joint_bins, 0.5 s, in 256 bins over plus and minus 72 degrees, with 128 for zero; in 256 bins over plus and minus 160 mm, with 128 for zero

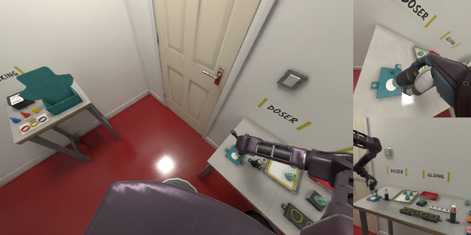R joints 66 48 -116 102 32 -79 141, 425 -275 137, -1 1 -100, 49 -87 -1, 44, tips 13 11 104, 20 68 106, 5 68 105, -9 33 55, -18 33 50. Torso joints 877. Base. Camera 117 18 786, 52 17 -84, 30 -95 0

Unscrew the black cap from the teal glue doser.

143 106 111 94 199 127 177 140 128 128 128 128 128 128 128 128 128 128 128 128 128 128 128 128 128 128 128
